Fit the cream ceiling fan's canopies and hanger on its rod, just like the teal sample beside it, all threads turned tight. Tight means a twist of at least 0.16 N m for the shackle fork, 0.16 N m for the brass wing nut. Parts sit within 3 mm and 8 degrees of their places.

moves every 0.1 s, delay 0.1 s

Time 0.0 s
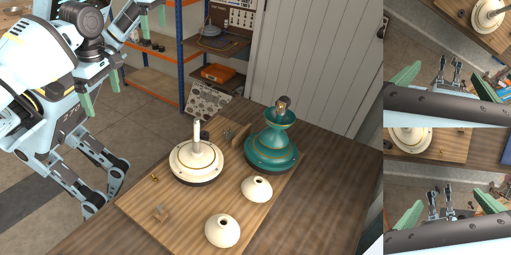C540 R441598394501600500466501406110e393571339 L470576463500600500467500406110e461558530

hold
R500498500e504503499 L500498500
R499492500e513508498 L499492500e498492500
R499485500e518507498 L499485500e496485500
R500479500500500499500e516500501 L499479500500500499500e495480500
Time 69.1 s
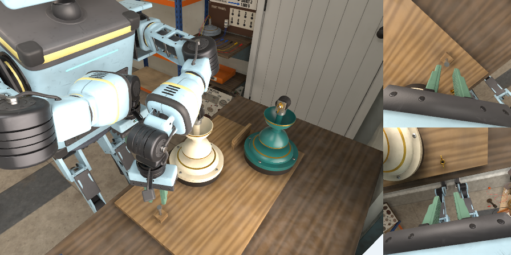C540 R456643397501600501438502421029e432566326 L475651351499600500402499519026e507579419

L500508500500498501500
L500516500500496501500
L500520500
L500518499
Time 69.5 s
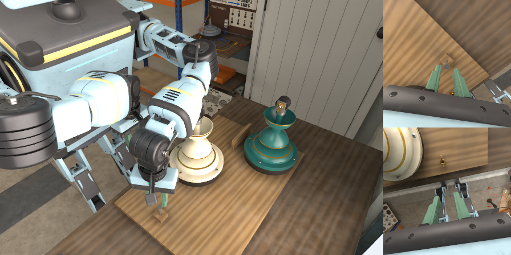C540 R456643397501600501438502421029e432566326 L475657351499600500401498516026e507582419

L500515500
L500510500
L500505500
hold
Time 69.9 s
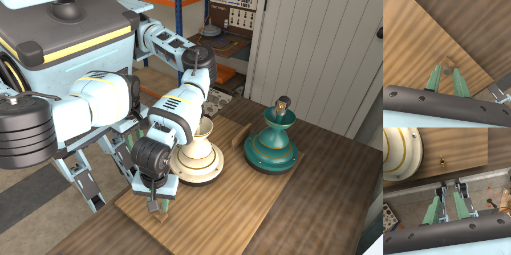C540 R456643397501600501438502421029e432566326 L475661351498600500401498516026e507585419

hold
L500500500500500500474
hold
hold
hold
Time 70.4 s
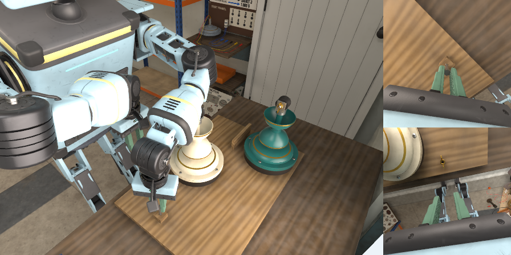C540 R456643397501600501438502421029e432566326 L475661351498600500401498516012e507585419

hold
hold
L500490500e501490500
L500479500499499500500
L501470498496494503500
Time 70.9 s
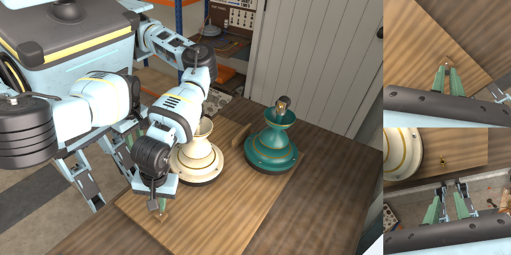C540 R456643397501600501438502421029e432566326 L475657351499600499401499515011e507582419

L503466498493486507500
L510459499489476514500
R501501500 L516453500485468520500e535490543
R505506496 L522452504485465525500e537494553
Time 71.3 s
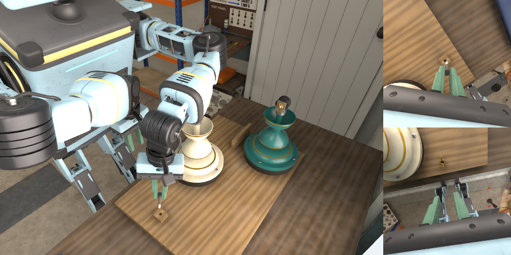C540 R456643397501600501438502421029e432566326 L479640350483597481403480483011e518576431

R511513492 L525454509487466528500e534502558
R517522486 L528459515489467532500e531512561
R522527481 L530460518491469534500e525516563
R522528481 L531465524494472536500e518521562
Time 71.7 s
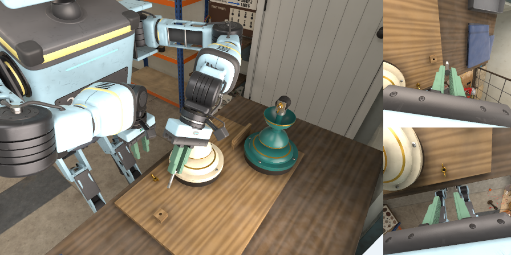C540 R463651391501600501438501421029e432571324 L491621356460578452441438449011e532580457

R519524484 L531466527495474538500e511522562
R513519489 L531471532497477540500e505526560
R509512494 L530474535498481542500e499528557
R504507497 L529480538499484544500e494530554
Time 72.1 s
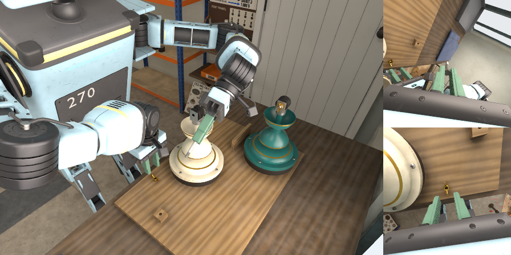C540 R469660386501600501438502421029e432576324 L505607369444546431506419441011e534590484

L529483541499487545500e490528550
L527487544500492546500
L525490547501495544500
L522498549500498529500e483519539
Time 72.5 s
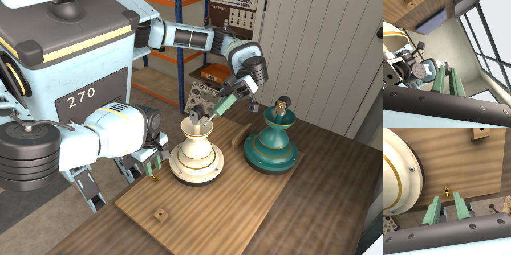C540 R470660386501600501438502421029e432577324 L517600388437507423562444445011e529600504

L518505550499500512500e482515537
L511514550e481513536
L503520548500501501500e479511535
L491525538e479510530
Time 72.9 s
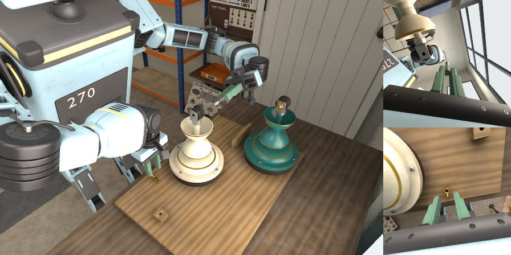C540 R470660386501600501438502421029e432577324 L522605410438500422569452446011e521606521

L482526526e481509523
L480521510e487512512
L484511499e492513503
L491505496e496510499
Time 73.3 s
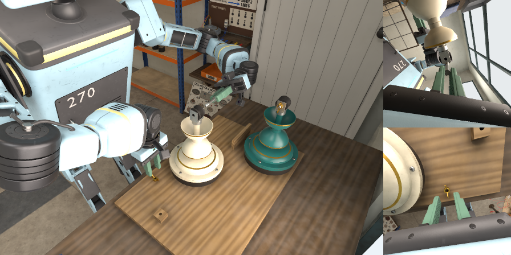C540 R470660386501600501438502421029e432577324 L515612416437500422568452445011e515610527

hold
hold
hold
R500509501500501501500 L499499497
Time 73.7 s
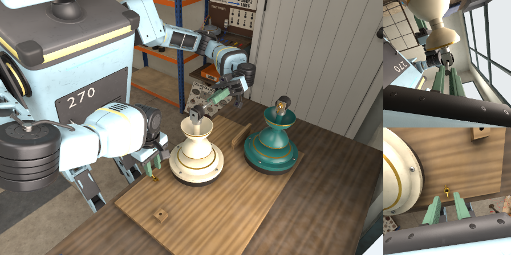C540 R470660386501600501438502421029e432577324 L514613415437500422568451445011e515611527

R501518501 L498499495e500507496
R500522500500501500500 L497500494e499509495
R500521500 L496500494500500501500e499509495
R500516500 L495499495e498508496
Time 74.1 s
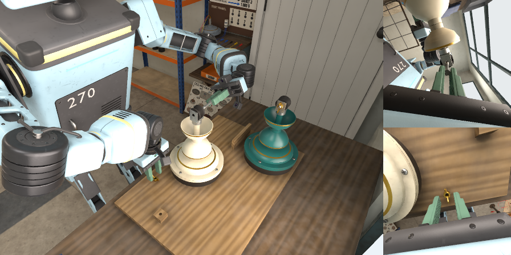C540 R470669386501600501437501422029e433582325 L513612413437499422568452445011e514614525

R499512500 L496500496e498507497
Le499504498
R500502500
hold
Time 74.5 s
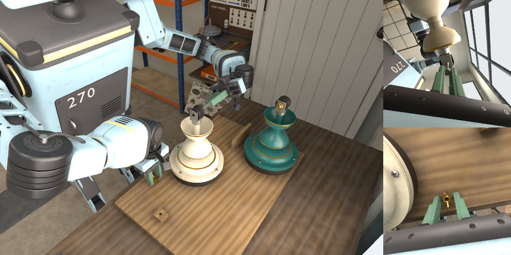C540 R470672386501600501437501422029e433584325 L512612412437499422568452445011e514616524

R501499500500500500471 L500500500
R500500500
R500500500
hold
hold
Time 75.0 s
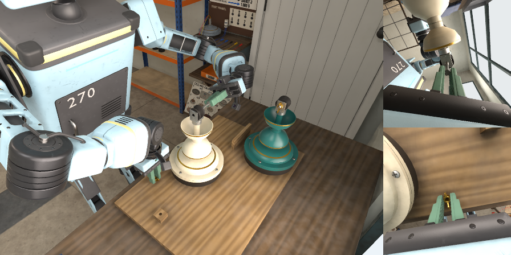C540 R470672386500600501437501422015e433584325 L512613412437499422568452445011e514616524

hold
R500490500501501499500 L496500495e499506496
R501479500503504497500 L492500490e498512492
R506471500513512492500 L490500488e499511491
R511466500523521487500 L491500489e500507493
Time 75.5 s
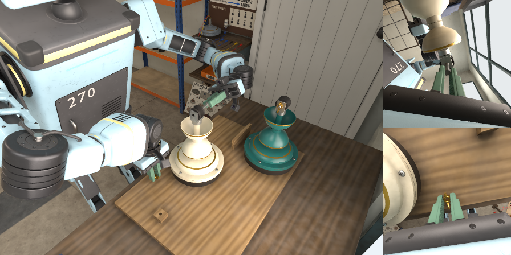C540 R471666386504600505434507425015e428581320 L510613409437499422568452445011e513620521

R514461498529525486500 L493499491e501504495
R516458498532525487500 L495499494e501502496
R518457499534524490500 Le500501498
R519456499535522492500
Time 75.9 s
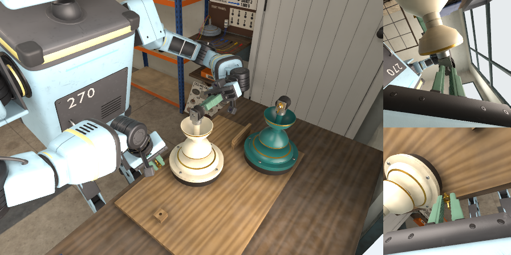C540 R477648385531586540418546465015e406585306 L507612406437499422568452445011e514621520

R520457500537520494500
R521456501539518495500e470523493
R523456503540515497500
R524458506541512498500 L500500500
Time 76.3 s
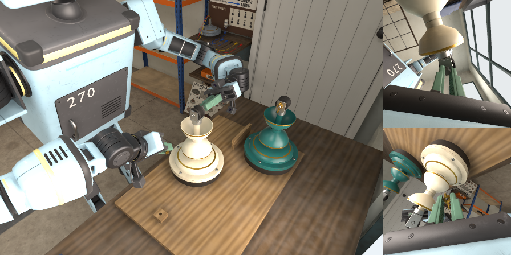C540 R485629385553552567420557519015e393595303 L507612406437499422568452445011e514621520

R526463511541509499500
R526469515539506500500
R520479515532503500500
R514489513522502500500
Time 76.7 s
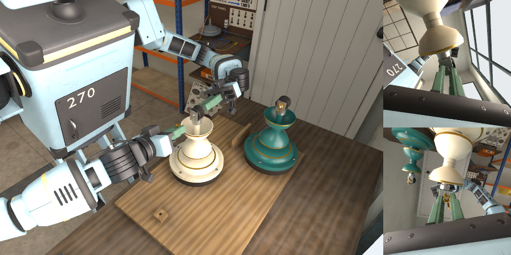C540 R496614389561509579424534555015e394617311 L507612406437499422568452445011e514621520

R507496508512501500500
L500500500
hold
hold
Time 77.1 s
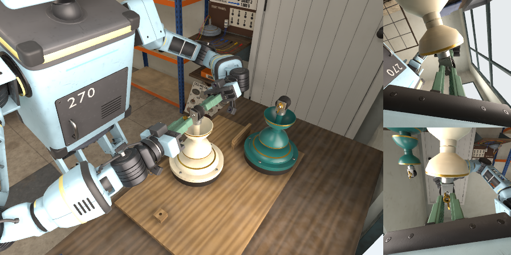C540 R498612392562497578425525561015e395623315 L507612406437499422568452445011e514621520

hold
hold
hold
R500500501
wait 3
L498500497501500500500
L496500495
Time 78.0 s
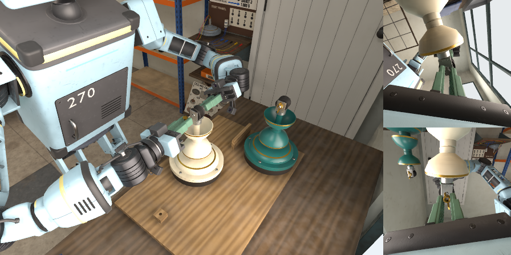C540 R498612392562497578425525561015e395623315 L507613406437499422568452445011e514621519

L495500494
L496500495
hold
hold
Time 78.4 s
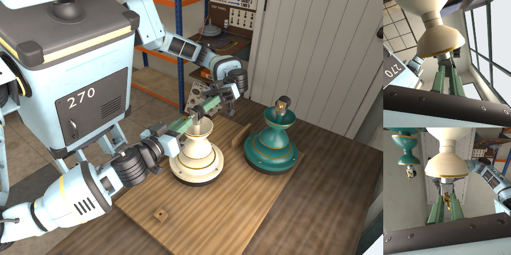C540 R498612392562497578425525561015e395623315 L506613404437500422568452445011e514622518

L500500500
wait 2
R503500502499500501500
R505500505499501502500
R505499507499501502500
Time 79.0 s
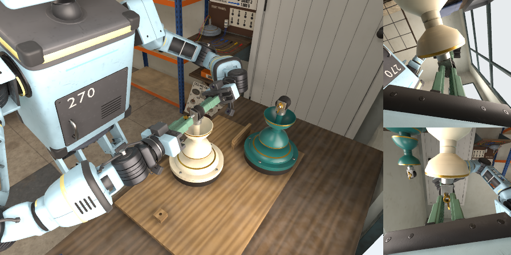C540 R499612393563498578425525561015e397621314 L506613404437500422568452445011e514622518

R505500507
R505499506
R504500504
R502500502
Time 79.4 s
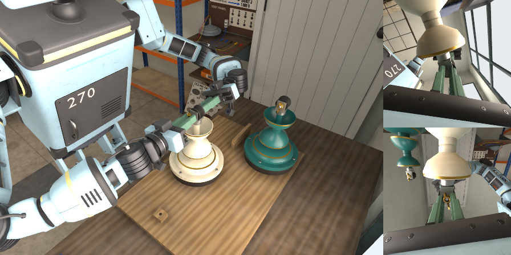C540 R501612396563499578425525561015e400620314 L506613404437500422568452445011e514622518

hold
hold
R500500501515500520500 L499499499485500480500
R501500501531500539500 L499499499469500461500
R501500501537500547500 L499500499463499454500
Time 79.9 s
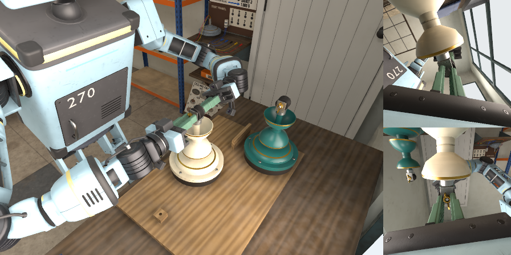C540 R501612396563499578422500563015e400617313 L506612404437500422557432454011e512625517

R501500500537500547500 L499500499463499453500e487523490
R501499500537501547500 L499500499462499452500
R501500500537501548500 L500500499462500452500
R501500500537501548500 L499500499463500453500e486521485
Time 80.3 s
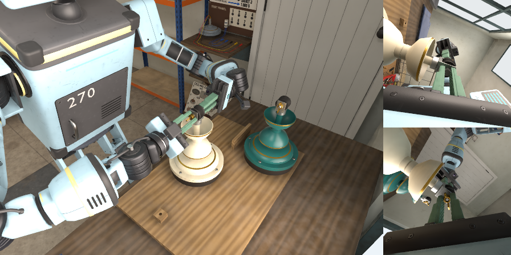C540 R501612396563499578451422539015e402610311 L506612404438500422494400505011e506636512

R501500500537500547500 L499500499463499453500
R501500500537500547500 L499500499463499453500
R501500500537501547500 L499501499463499453500
R501500500537501547500 L499500499462500453500
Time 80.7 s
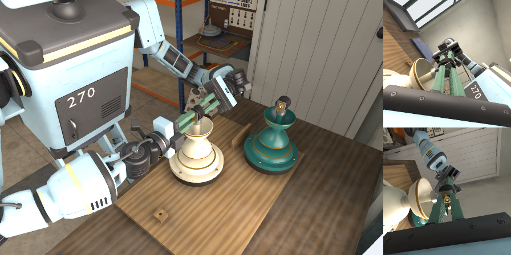C540 R501612396563500578517403486015e403605309 L506612404438499421436443551011e500644505

R501500500537500547500 L499500499462500452500e488515481
R501500500537500547500 L499500500462499453500
R501500501535500543500 L499500500465499456500
R501500500522500527500 L500500499478500473500
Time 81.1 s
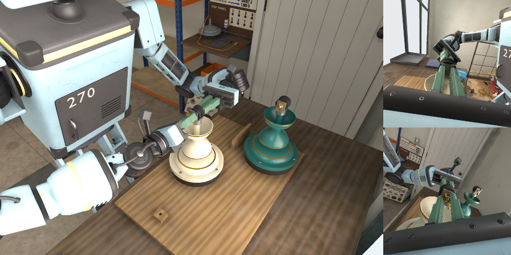C540 R501612396562501578570456444015e405599308 L506612404438498422425529559012e495650497

R501500500508501510533 L500500499492500490516
hold
hold
hold
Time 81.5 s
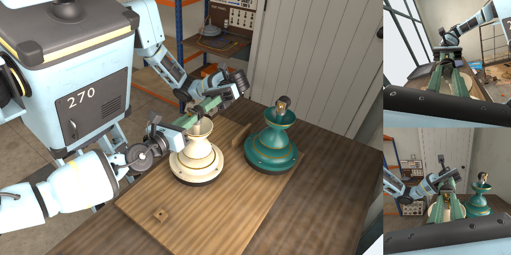C540 R502612396563501578576476439015e405598308 L506612404438499422431548554027e494650495

hold
hold
hold
hold
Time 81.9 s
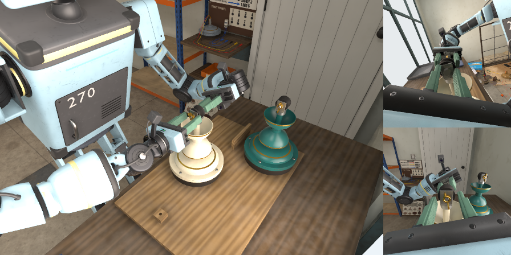C540 R502612396563501578575476439048e405598308 L506612404438498422431548554027e494650495

R499499500497499496500 L500500500502500503500
R499499500484499480500 L500500500515500520500
R500500500471500463500 L500500500529500537500
R500500500464500455500 L499500500536501545500
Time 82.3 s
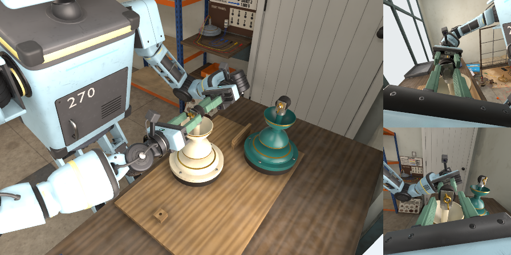C540 R502612396562500578568452446048e405601308 L506612404438498421424525560027e496649499

R500500500463500454500 L500500500537501547500
R500500500463500454500 L500500499537500547500e514483520
R500500500464500453500 L500500499537500547500
R500500500464500453500e497511503 L500499500537500547500
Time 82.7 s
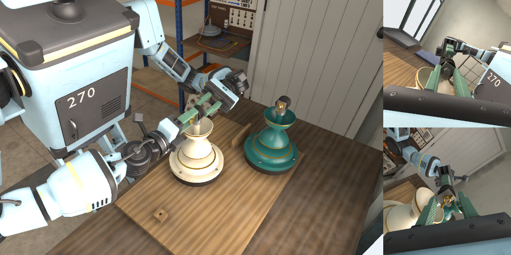C540 R502612396563500578513401490048e403606310 L506613404438499421437440550027e502642507

R499501499463500454500 L500500499537500547500
R499500500463500454500 L500500499536500547500e515478515
R500501500463499454500 L500500499536500547500
R500500500463499454500 L500500499537501547500
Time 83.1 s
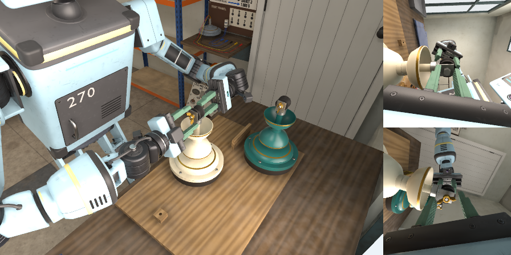C540 R501612396563500578448425542048e402611311 L506612404438500421498400502028e508633514

R500499500464500453500 L499500500537501547500
R499500500464500453500 L499500500537500547500
R499501500466500457500 L499499501534500544500e512478509
R500500500478500473500 L499499500521500527500
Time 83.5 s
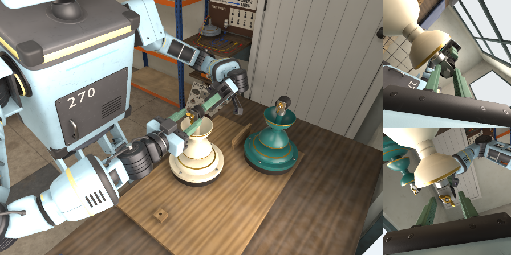C540 R502612396563499578422505563048e400619314 L506613404437500422559435452028e513623518

R500500500492500491460 L500500500508500510472
R500500500499500499460 L500500500
R500501500501500501460
R500500500501500501472
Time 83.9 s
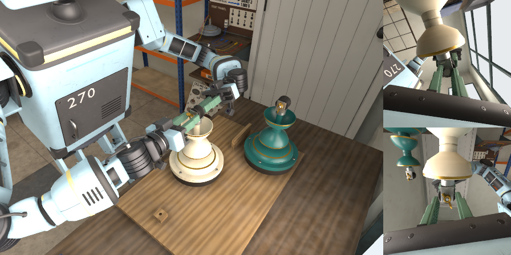C540 R502612396563500578425525561021e400619314 L506612404437500422568453444013e514622518

hold
hold
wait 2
R500500500
R500500500503500503500 L500500500497500496500
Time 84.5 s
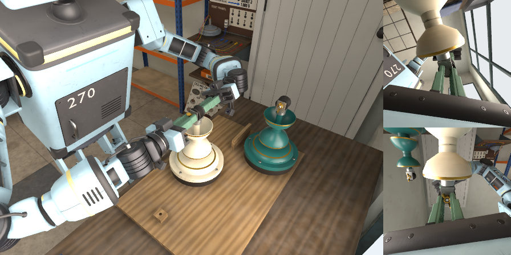C540 R502612396563500578425524561014e400619314 L506612404437500422568452445013e514622518

R500500500516500519500 L500500500485500480500
R500500500529500536500 L500500500471500463500
R500499500535500545500 L500500499464500455500
R500499500537500547500 L500500499463500454500e487522490
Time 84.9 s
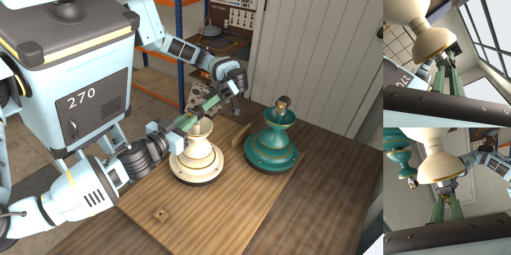C540 R501612396563499578424477561014e401615312 L506612404437500422543417465012e510629515

R501500500537500547500 L500500500463499454500
R501500500537500546500 L500500500463499453500
R500500500536501546500 L500500500463499453500
R500499500536501547500 L500500499463500453500e487520484
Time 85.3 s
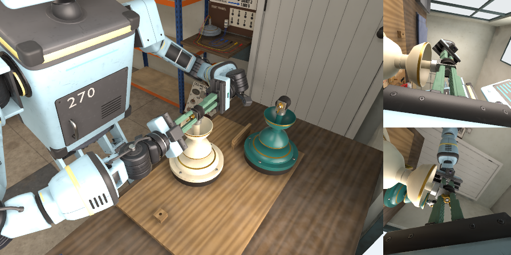C540 R502612396563499578466410526014e403609310 L506612404438500421477405519012e504638510

R500500500537500547500 L500500500463500453500
R501500500537500546500 L500500500464499453500
R500500500537500546500 L499500500463499453500
R500500500537500547500 L499500500463500453500
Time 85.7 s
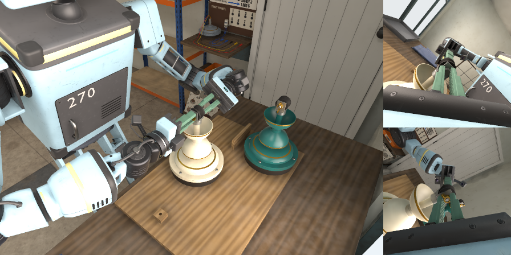C540 R502612396563500578534410472014e404603309 L506612404438499421427464558012e498646502

R501500500537500547500 L500500500463500453500
R501500500534500543500 L500500499465499457500
R500500500521500526500 L500500500478499473500
R500500500507500509534 L499500500492500490516
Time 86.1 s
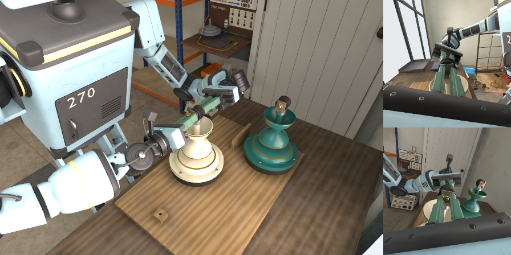C540 R502612396563501578575471440014e406598308 L506612404438498422429544555012e494651495

hold
R500500500500500500500
hold
hold
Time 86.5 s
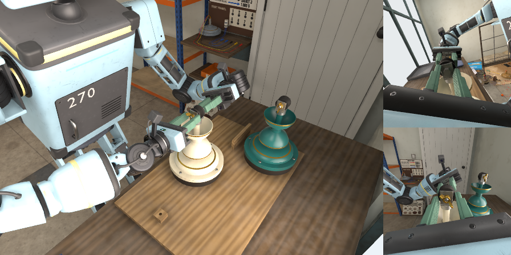C540 R502612396562501578576476440048e406598308 L506613404438498422431549554027e494651495

hold
R500500500497500496500 L500500500503500504500
R500500500485500480500 L500500499516500520500e506494511
R500500500471500463500 L500500499529500537500
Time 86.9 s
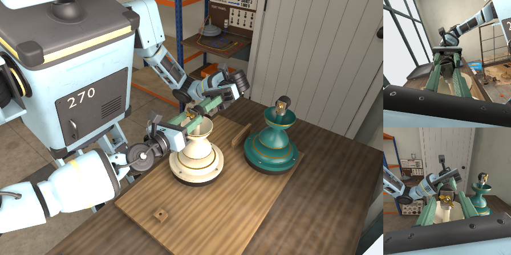C540 R502612396562501578574468441048e406599308 L506613404438498422428542556027e495650497

R500499500464500455500 L499499500535500545500
R499499500463500454500 L499499500537501547500
R499500500463500454500 L500499500537501547500
R500500500463500453500 L501500499537500547500e514481520
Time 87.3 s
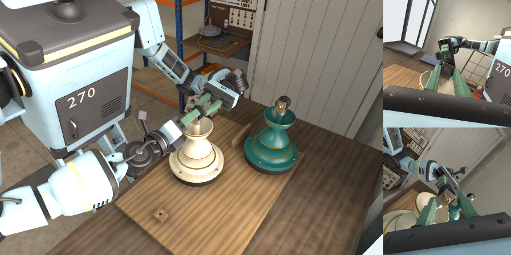C540 R502612396563501578530408476048e404604309 L506612404438499422429459557028e500644504

R500500500464499453500 L500501499537500547500
R500500500464499454500 L500500500537500547500
R500501500463500454500 L500500500537500547500
R499500500463500454500e497511503 L500500500537500547500e515478514
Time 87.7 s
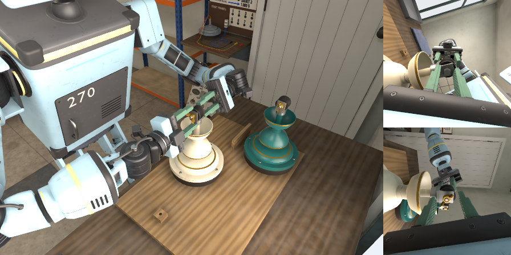C540 R502612396563500578462412530048e402611311 L506612404438500422481403515027e506635512

R499500500464500454500 L500500499536500547500
R500500500464500453500 L500500499536500547500
R500500500463499453500e497516507 L499500500537501547500e514476510
R500500500465500457500 L499500500534501544500
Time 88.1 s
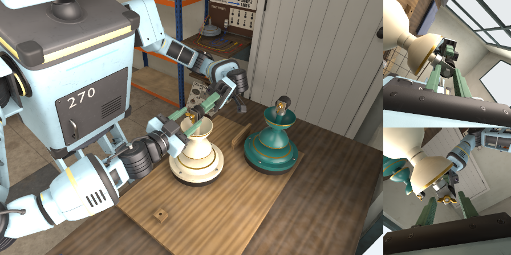C540 R502612396563499578423483562048e401617313 L506613404438500422547420462028e512626517

R500500500479500473500 L499499500521500527500
R500500500493500491460 L500500500508500510472
R500500500499500499460
R500500500500500500460
